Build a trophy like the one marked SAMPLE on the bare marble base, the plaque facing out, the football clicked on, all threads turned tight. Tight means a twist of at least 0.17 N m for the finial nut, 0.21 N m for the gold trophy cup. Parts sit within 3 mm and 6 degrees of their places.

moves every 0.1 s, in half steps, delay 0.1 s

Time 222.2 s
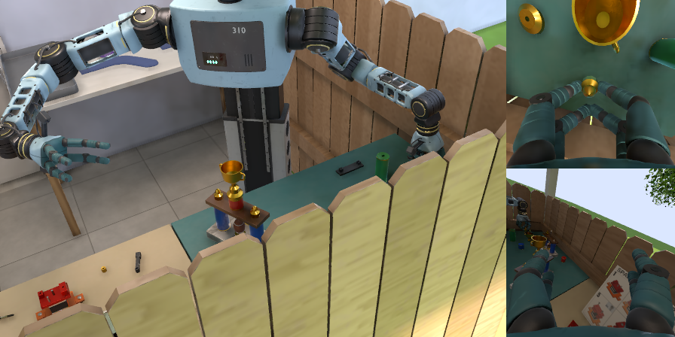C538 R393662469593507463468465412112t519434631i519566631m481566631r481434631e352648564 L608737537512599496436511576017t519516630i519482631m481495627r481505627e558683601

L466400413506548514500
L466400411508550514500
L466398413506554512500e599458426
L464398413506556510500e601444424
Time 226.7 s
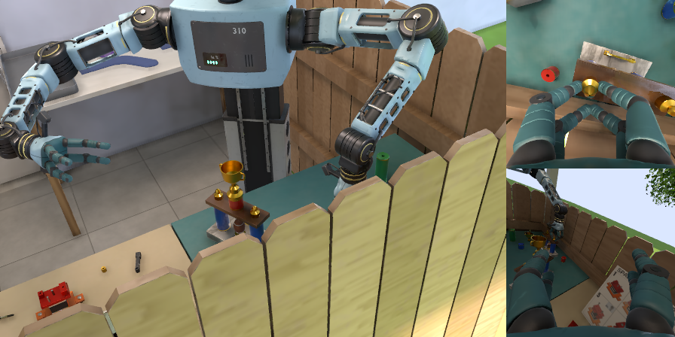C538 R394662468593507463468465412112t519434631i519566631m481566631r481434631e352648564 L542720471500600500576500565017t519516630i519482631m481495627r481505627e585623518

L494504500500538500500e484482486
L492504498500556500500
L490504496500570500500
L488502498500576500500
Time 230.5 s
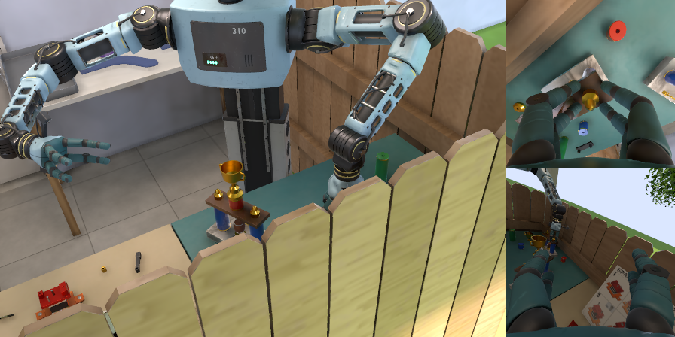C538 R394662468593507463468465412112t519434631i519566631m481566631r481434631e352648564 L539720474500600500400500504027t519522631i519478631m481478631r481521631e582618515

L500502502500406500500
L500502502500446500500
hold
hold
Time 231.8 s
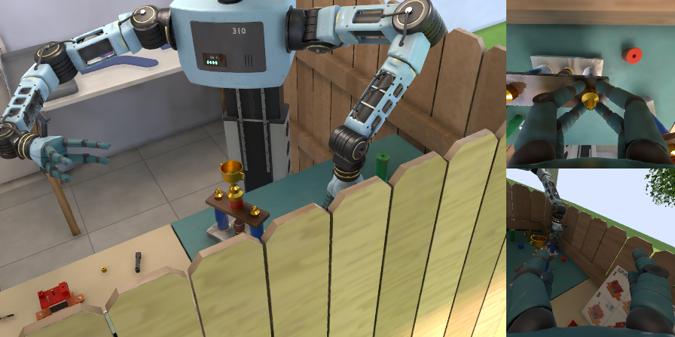C538 R394662468593507463468465412112t519434631i519566631m481566631r481434631e352648564 L539720474500600500411500454011t519513631i519486631m481488631r481513631e581617515

Lt500495500i500505500m500506500r500495500
Lt500495500i500505500m500506500r500495500
Lt500495500i500505500r500495500
L500502502500524500500i500505500r500495500
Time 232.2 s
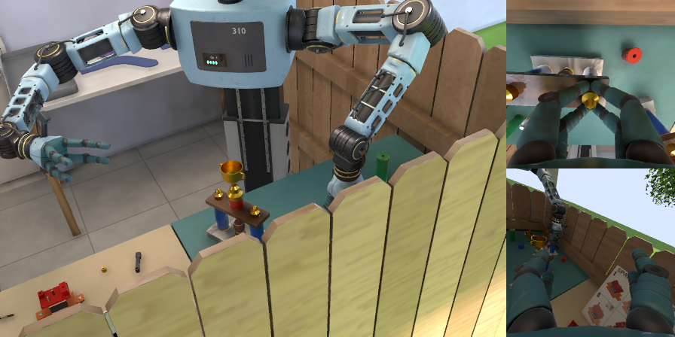C538 R394662468593507463468465412112t519434631i519566631m481566631r481434631e352648564 L539720474500600500411500454000t519507631i519492631m481493632r481508631e581617515

L500502502500566500500t500492496i500512494m500514493r500488494
L500502502500604500500t500482490i500527484m500528483r500473484
L502502500500628500500t500475483i500536472m500537471r500464472
L502500500500636500500t500472480i500540466m500538466r500462467
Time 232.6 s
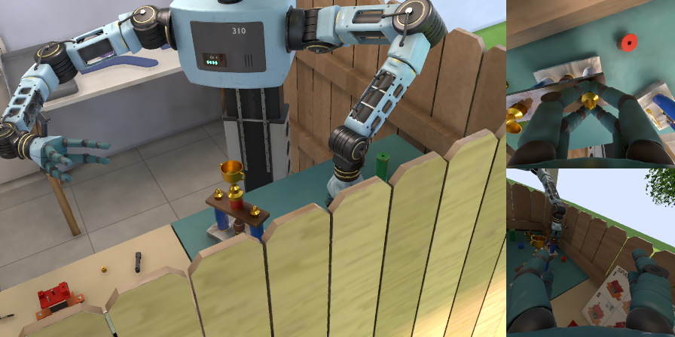C538 R394662468593507463468465412112t519434631i519566631m481566631r481434631e352648564 L539720474500600500401500489000t519504630i519494631m481497631r481504630e581617515

L502500500500638500500t500471478i500542461m500541460r500459462
L502500500500638500500
L500502500500640500500
L500502500500640502500r500459462
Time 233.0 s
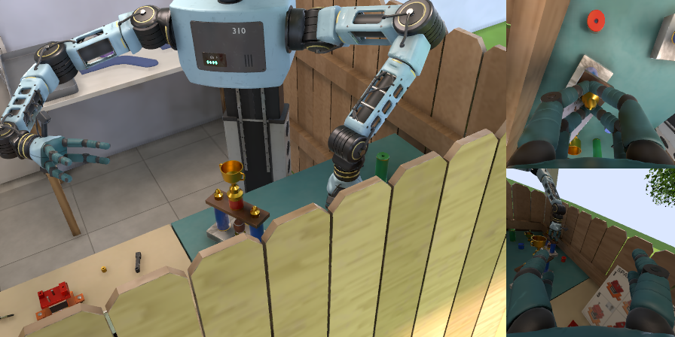C538 R393662468593507463468465412112t519434631i519566631m481566631r481434631e352648564 L539720474500600500422500562000t519503629i519494631m481497631r481504630e582618515

L500502500500640502500
L500500500500640502500
L500500500500638500500
L500500500500638500500
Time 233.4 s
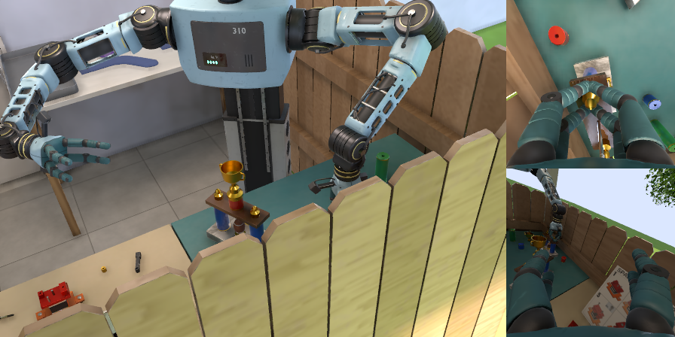C538 R394662468593507463468465412112t519434631i519566631m481566631r481434631e352648564 L539720474500600500489500599000t519503629i519494631m481496631r481505631e583619516

L500502502500640500500
L500502502500640500500m500543459
L500502502500640500500m500542460
L502502502500638500500
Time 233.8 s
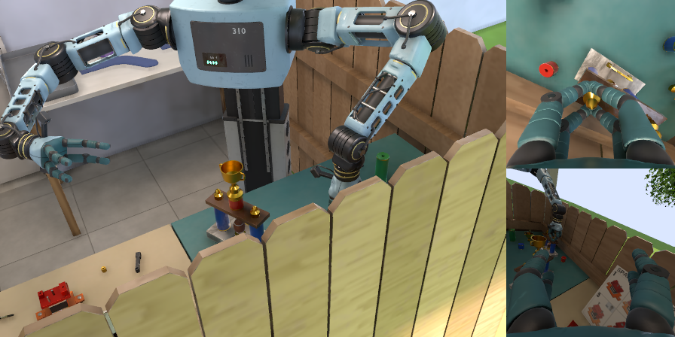C538 R393662468593507463468465412112t519434631i519566631m481566631r481434631e352648564 L539720474500600500563500578000t519503629i519494631m481498631r481503630e583620516

L502502502500640500500
L502502502500640500500
L502502502500640500500
L502502502500638500500
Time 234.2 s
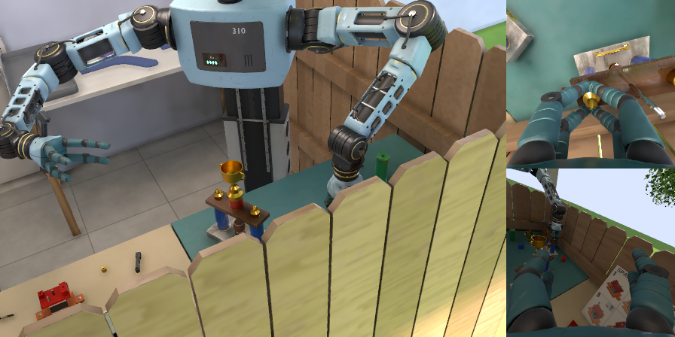C538 R393662469593507463468465412112t519434631i519566631m481566631r481434631e352648564 L539720474500600500599500510000t519503629i519494631m481496631r481504630e583620516

L502500502500638500500m500542459
L500500502500640500500t499475482
L500502502500640500500
L500502502500640500500
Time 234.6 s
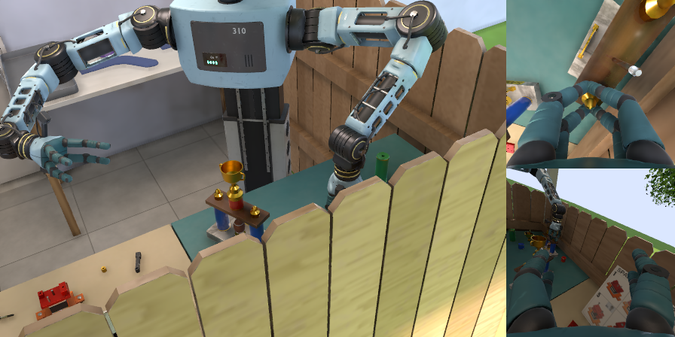C538 R394662468593507463468465412112t519434631i519566631m481566631r481434631e352648564 L539720474500600500577500437000t519500627i519494631m481496632r481504630e584620517

L500502502500640500500
L500502502500640500500i500543460
L500502502500638500500
L500500502500638500500
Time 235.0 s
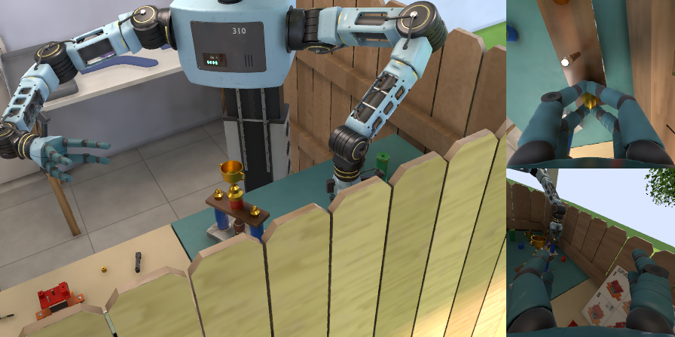C538 R394662468593507463468465412112t519434631i519566631m481566631r481434631e352648564 L539720474500600500509500400000t519500627i519493632m481495632r481504630e584621517

L500500502500638500500
L502500502500616500500i500544459
L502502502498574500500
L502502502498536500500
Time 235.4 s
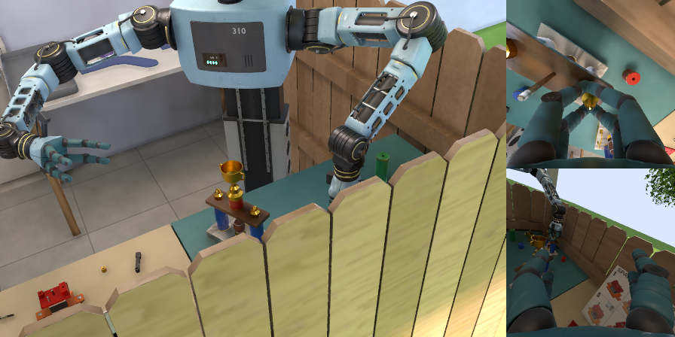C538 R394662468593507463468465412112t519434631i519566631m481566631r481434631e352648564 L539720474500600501441500419000t519500627i519492632m481495632r481504630e584621517

hold
hold
hold
L500502500500484500500i500544460m500542460r500460463
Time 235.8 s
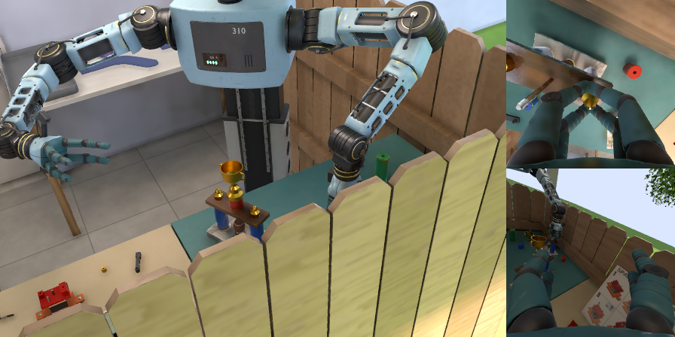C538 R393662468593507463468465412112t519434631i519566631m481566631r481434631e352648564 L539720474500600500434500425000t519500627i519492632m481495632r481504630e584621517

L500502500500464500500t499484489i500536472m500534472r500468475
L502502502500426500500t500500499i500514491m500512491r500490493
L502502502500394500500t500513503i500496498m500493498r500508500
L502502502500370500500t500513503i500493499m500491499r500510501
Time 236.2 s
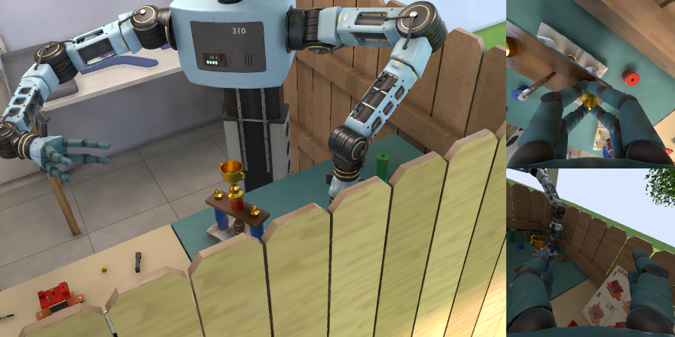C538 R394662468593507463468465412112t519434631i519566631m481566631r481434631e352648564 L539720474500600500455500411000t519503628i519492631m481494631r481505630e584621517

L500502502500360500500e500502500
L500502502500358500500m500495501r500506501
L500502502500356500500
L500502502500356500500
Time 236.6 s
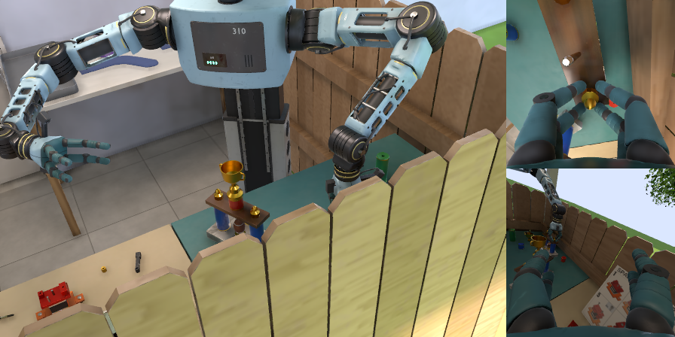C538 R394662468593507463468465412112t519434631i519566631m481566631r481434631e352648564 L539720474500600500530500405012t519514631i519486631m481486631r481514631e584621517

L500502502500356500500
L500502502500356500500
L500502502500356500500
L500502502500356500500
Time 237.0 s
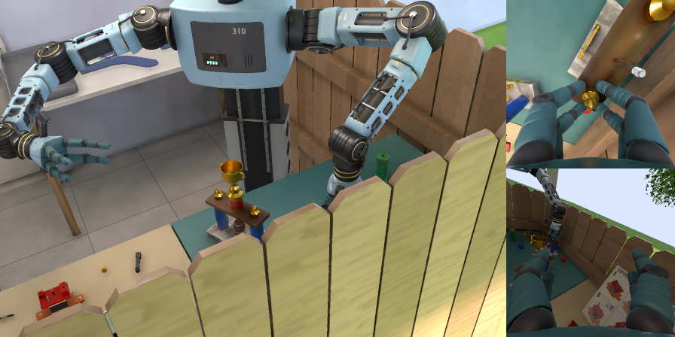C538 R394662468593507463468465412112t519434631i519566631m481566631r481434631e352648564 L539721474500600500590500457013t519514631i519485631m481485631r481515631e583620516

L500500502500356500500
L502500502500356500500
L502500502498356500500
L500502502498356500500
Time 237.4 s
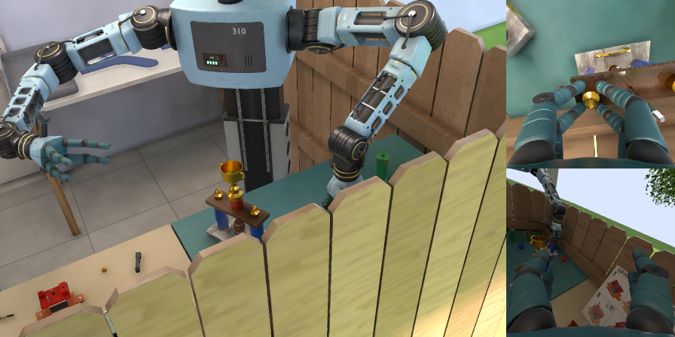C538 R394662468593507463468465412112t519434631i519566631m481566631r481434631e352648564 L539720474500600500593500536013t519514631i519485631m481485631r481515631e583620516

L500502502500356500500
L500502502500356500500e502502500
L502502502500356500500
L502502502498356500500
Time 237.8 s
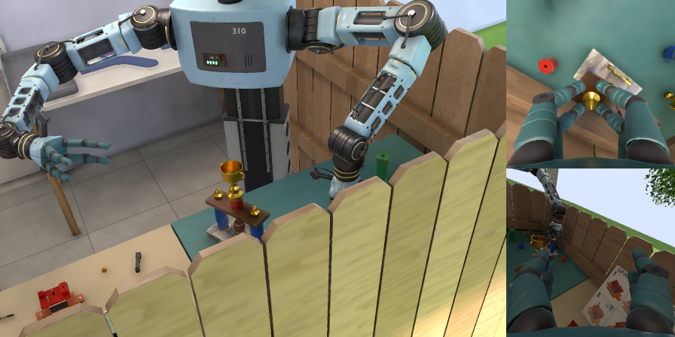C538 R393662468593507463468465412112t519434631i519566631m481566631r481434631e352648564 L539720474500600500538500593013t519514631i519485631m481485631r481515631e583619516

L500502502498356500500
L500500502498356500500
L500500502500356500500
L500502502500354500500
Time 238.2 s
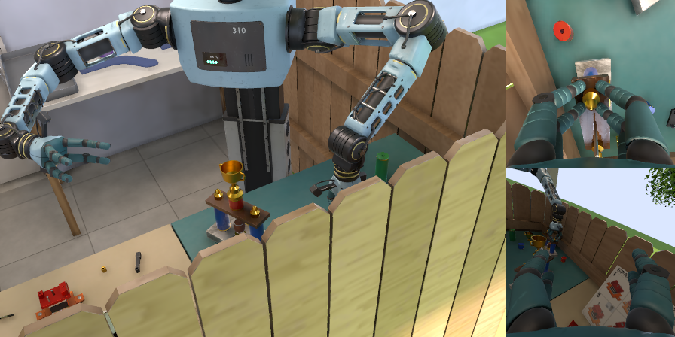C538 R394662468593507463468465412112t519434631i519566631m481566631r481434631e352648564 L539720474500600500458500591013t519514631i519485631m481485631r481515631e583619516

L500502502500354500500
L500502502498356500500
L502502502498356500500
L502502502498356500500
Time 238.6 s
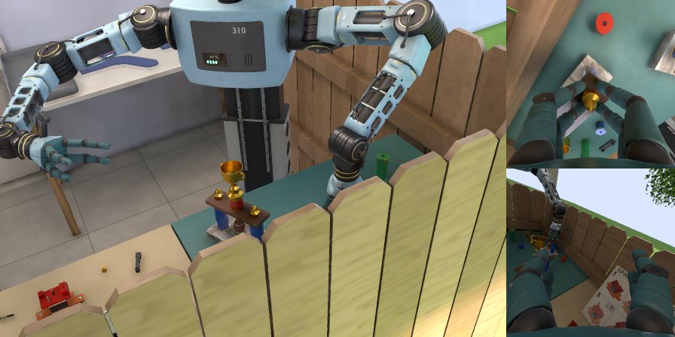C538 R394662468593507463468465412112t519434631i519566631m481566631r481434631e352648564 L539720474500600500405500531013t519514631i519485631m481485631r481515631e582619515

L500500502500364500500
L500500502500402500500
L500500502500444500500
L500502502
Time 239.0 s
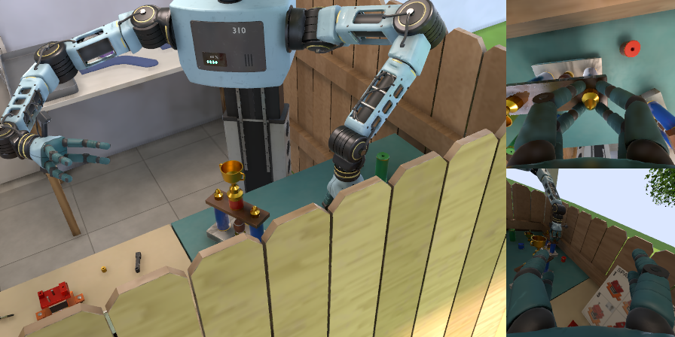C538 R394662468593507463468465412112t519434631i519566631m481566631r481434631e352648564 L539720474500600500407500464013t519514631i519485631m481485631r481515631e582618515

hold
hold
hold
Lt500496500i500504500m500505500r500496500
hold
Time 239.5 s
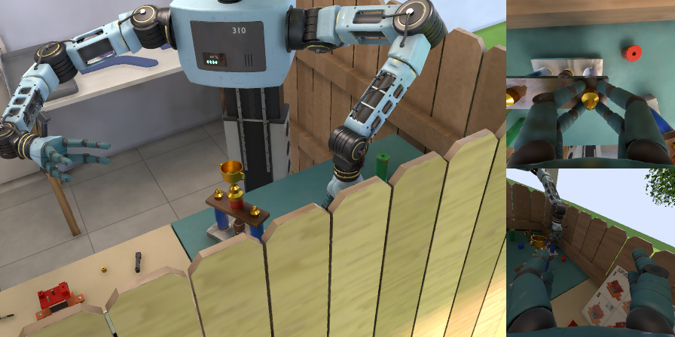C538 R394662468593507463468465412112t519434631i519566631m481566631r481434631e352648564 L539720474500600500409500458012t519514631i519485631m481485631r481515631e582618515

Lt500496500i500504500m500505500r500496500
Lt500496500i500505500m500505500r500495500
Lt500496500m500505500
Lt500496500i500505500m500505500r500495500
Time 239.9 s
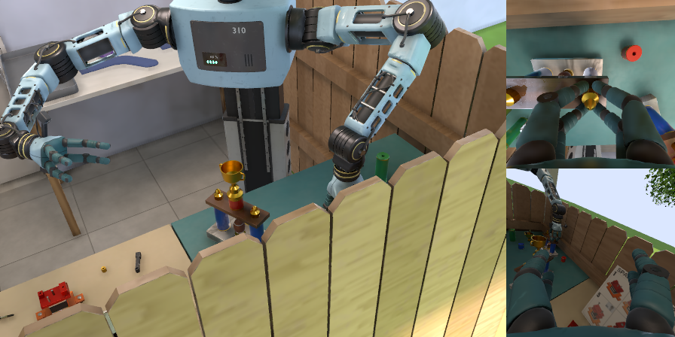C538 R394662468593507463468465412112t519434631i519566631m481566631r481434631e352648564 L539721474500600500409500459002t519509631i519491631m481491631r481509631e582618515

L500502502500524500500t500496500i500504500m500499500r500495500
L500502502500566500500t500493497i500512495m500513494r500488495
L500502500500604500500t500482490i500528483m500529482r500473483
L502500500500626500500t500476484i500536473m500537472r500465473
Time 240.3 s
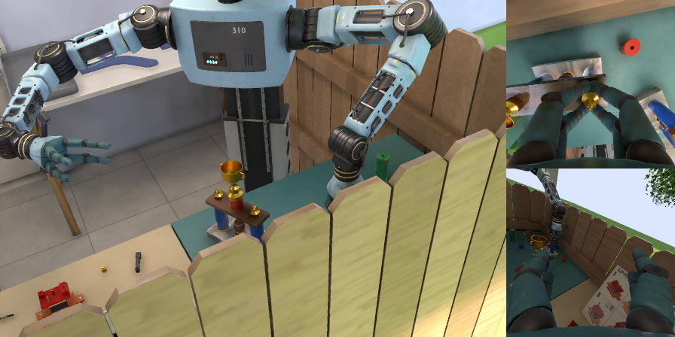C538 R394662468593507463468465412112t519434631i519566631m481566631r481434631e352648564 L539721474500600500403500477000t519505631i519494631m481494631r481505631e582618515

L502500500500634500500t500474482i500538468m500539468r500463469
L502500500500636502500t499472480i500540464m500539465r500462465
L502502500500638502500t499472479i500542461m500540463r500460463
L500502500500638500500
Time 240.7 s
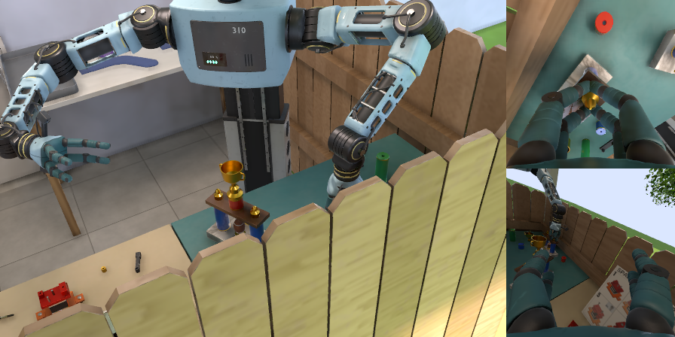C538 R394662469593507463468465412112t519434631i519566631m481566631r481434631e352648564 L539720474500600500413500550000t519504629i519495631m481497630r481504630e582619515

L500502500500638500500
L500502500500638500500t500475482
L502502500500638500500m500540462r500459462
L502502500500638500500
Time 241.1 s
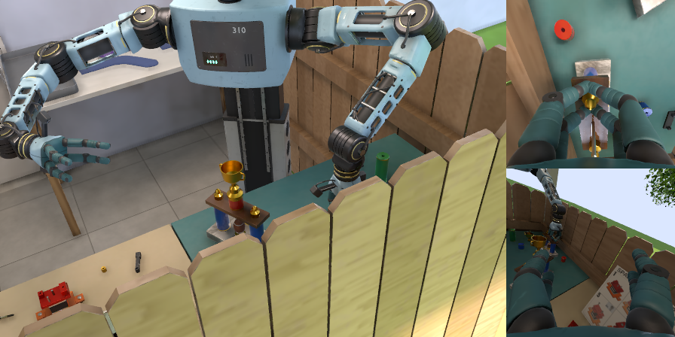C538 R394662469593507463468465412112t519434631i519566631m481566631r481434631e352648564 L539720474500600500473500596000t518501628i519495631m481497630r481505631e582619516

L500502500500638500500
L500502502500638500500
L500502502500638500500
L500502502500638500500
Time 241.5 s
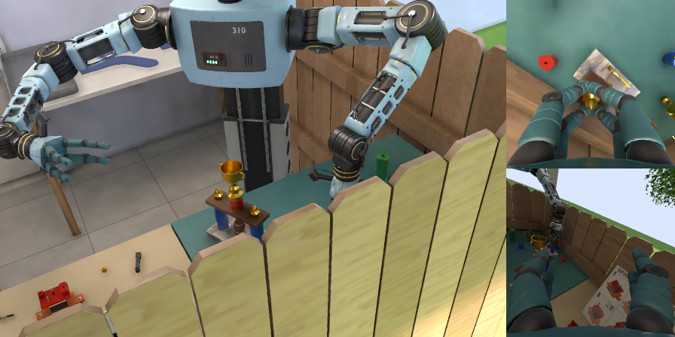C538 R394662468593507463468465412112t519434631i519566631m481566631r481434631e352648564 L539720474500600500549500587000t519501628i519494632m481497630r481505631e583620516

L500502502500638500500i500543459
L502502502500640500500
L502502502500640500500
L502502502500638500500
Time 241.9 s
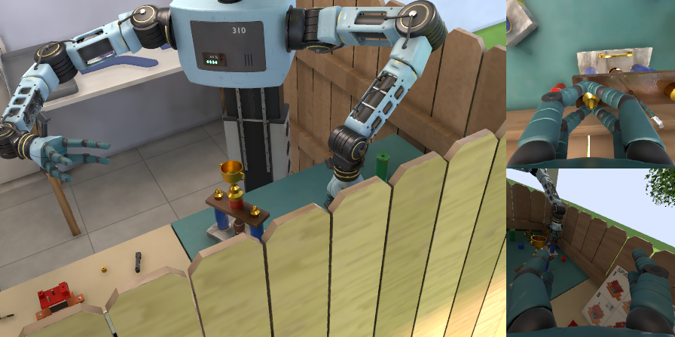C538 R393662468593507463468465412112t519434631i519566631m481566631r481434631e352648564 L539720474500600500596500527000t519501628i519493632m481497630r481505631e583620516

L502502500500638500500
L502502500500638500500
L502502500500638500500
L502502500500638498500
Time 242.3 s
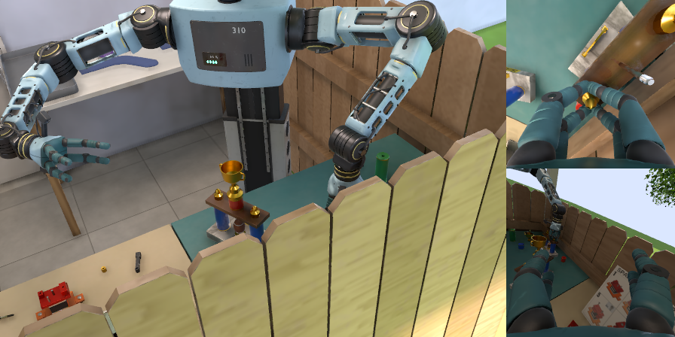C538 R393662469593507463468465412112t519434631i519566631m481566631r481434631e352648564 L539720474500600500587500451000t519501628i519493632m481497630r481505631e584620516

L500502500500638498500
L500502500500638500500
L500502500500638500500
L502502500500638500500
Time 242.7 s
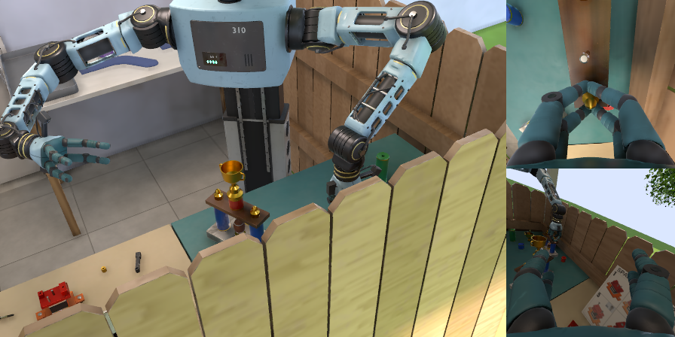C538 R394662468593507463468465412112t519434631i519566631m481566631r481434631e352648564 L539720474500600501528500404000t519501628i519493632m481497630r481505631e583620516

L500502500498640500500
L500502502500640500500
L500502502500616502500
L502502502500574502500
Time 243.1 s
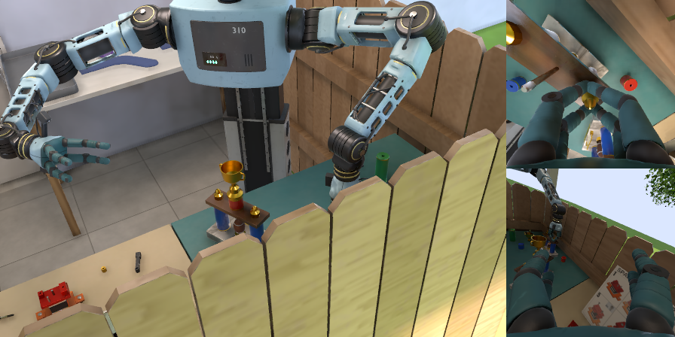C538 R394662468593507463468465412112t519434631i519566631m481566631r481434631e352648564 L539720474500600500452500412000t519501628i519493632m481497630r481505631e583620516

hold
Lt500477484i500542463m500539466r500460465
Lt500480487i500539468m500536470r500463470
Lt500483490i500535474m500532476r500467476
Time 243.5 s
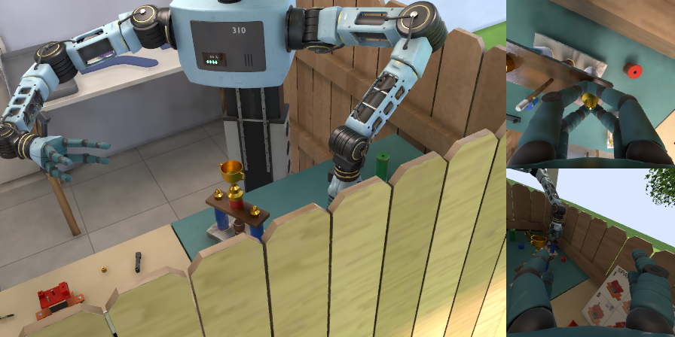C538 R393662468593507463468465412112t519434631i519566631m481566631r481434631e352648564 L539720474500600500433500425000t519501628i519493632m481496630r481505631e584621517

L500502500500496500500t500482489i500536472m500533474r500466474
L500502500500484500500t500489493i500528481m500525483r500474482
L500504500500464500500t500502500i500509493m500506495r500493494
L500504502500428500500t500512503i500494499m500491500r500507500e502504502
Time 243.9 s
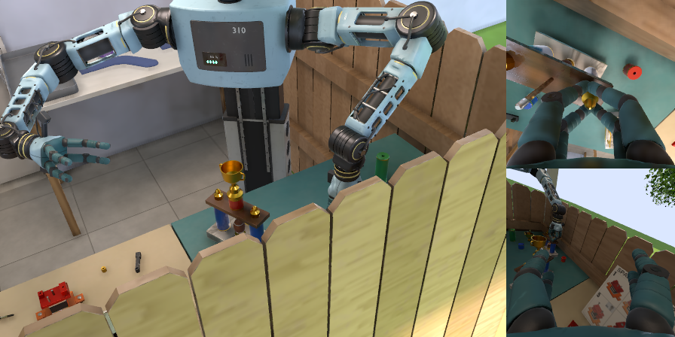C538 R394662468593507463468465412112t519434631i519566631m481566631r481434631e352648564 L539720474500600500437500422000t519502628i519493632m481496630r481506631e584621516

L502502502500394500500t500512503i500493500m500490501r500509501
L502502502500370500500r500507501
L502500502500360500500
L500502502500358500500r500502500
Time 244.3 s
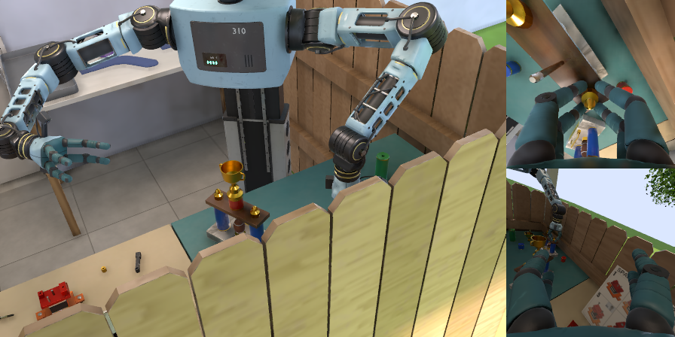C538 R394662468593507463468465412112t519434631i519566631m481566631r481434631e352648564 L539721474500600500490500400010t519514631i519487631m481487631r481513631e584621517

L500502502500356500500i500498500m500499500
L500502502500356500500
L500502502500356500500
L500502502500356500500
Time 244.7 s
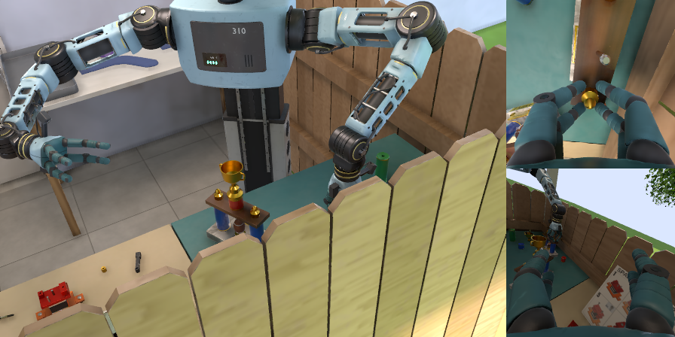C538 R394662468593507463468465412112t519434631i519566631m481566631r481434631e352648564 L539721474500600500565500424013t519515631i519486631m481486631r481514631e584621517

L500502502500356500500
L500502502500354500500
L500502502500354500500
L500502502500354500500
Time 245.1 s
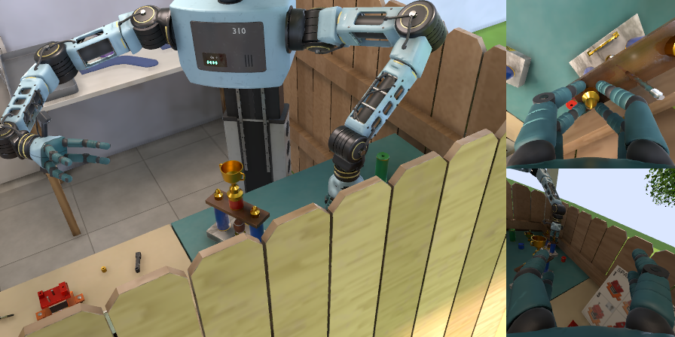C538 R394662468593507463468465412112t519434631i519566631m481566631r481434631e352648564 L539721474500600500600500496013t519515631i519485631m481485631r481514631e583620516

L502502502500356500500e500500500
L502502502500356500500
L502502502500356500500
L500502502500356500500
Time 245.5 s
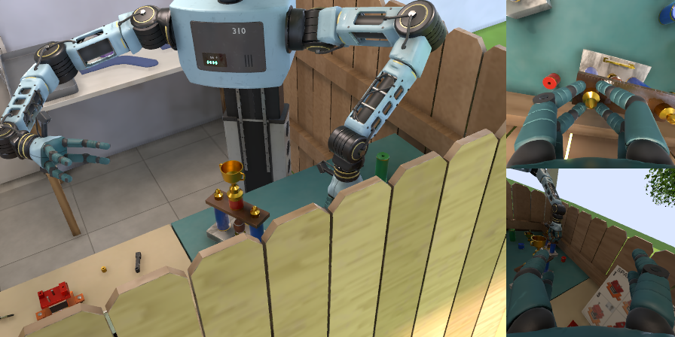C538 R394662468593507463468465412112t519434631i519566631m481566631r481434631e352648564 L539721474500600500571500570013t519515631i519485631m481485631r481514631e583620516

L500502502500356500500
L500502502498356500500
L502502502498356500500
L502502502498354500500
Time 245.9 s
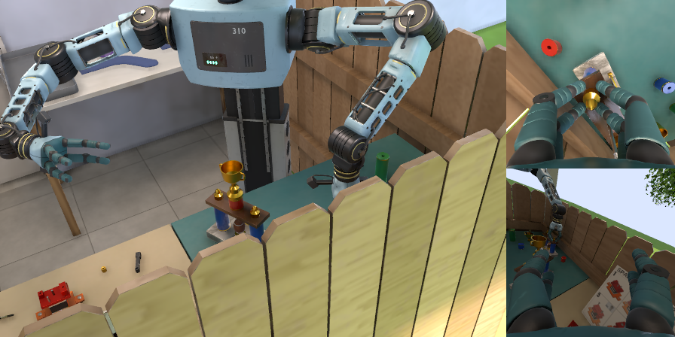C538 R394662468593507463468465412112t519434631i519566631m481566631r481434631e352648564 L539721474500600500497500600013t519515631i519485631m481485631r481514631e582619516

L502502502500354500500
L500502502500356500500
L500502502500356500500
L500502502498356500500
